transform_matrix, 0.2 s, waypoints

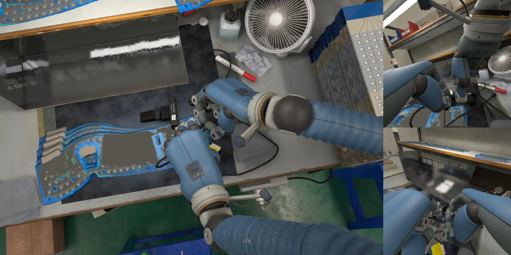R 723 409 109, -20 35 -92, 96 28 -10, 0, tips 29 62 177, 37 86 179, 11 72 101, -19 69 90. L 702 445 128, 54 -7 -84, -79 -39 -47, 0, tips 24 -60 197, 30 -91 201, 11 -72 102, -18 -69 90. Camera 495 495 1066, 23 -4 -97, -18 -98 0
right matrix: -0.218 0.955 -0.200 0.723 0.896 0.277 0.346 0.409 0.386 -0.104 -0.917 0.109; gripper: 0.000; thumb: 0.029 0.062 0.177; index: 0.037 0.086 0.179; middle: 0.011 0.072 0.101; ring: -0.019 0.069 0.090
left matrix: 0.294 -0.791 0.537 0.702 -0.917 -0.392 -0.075 0.445 0.270 -0.471 -0.840 0.128; gripper: 0.000; thumb: 0.024 -0.060 0.197; index: 0.030 -0.091 0.201; middle: 0.011 -0.072 0.102; ring: -0.018 -0.069 0.090

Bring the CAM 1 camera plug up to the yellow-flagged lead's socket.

right matrix: -0.217 0.955 -0.200 0.721 0.894 0.277 0.351 0.413 0.391 -0.103 -0.915 0.111; thumb: 0.039 0.083 0.165; index: 0.037 0.068 0.168; middle: 0.011 0.072 0.100; ring: -0.018 0.069 0.090
left matrix: 0.288 -0.795 0.534 0.703 -0.918 -0.387 -0.081 0.439 0.271 -0.467 -0.842 0.124; thumb: 0.034 -0.091 0.185; index: 0.036 -0.057 0.187
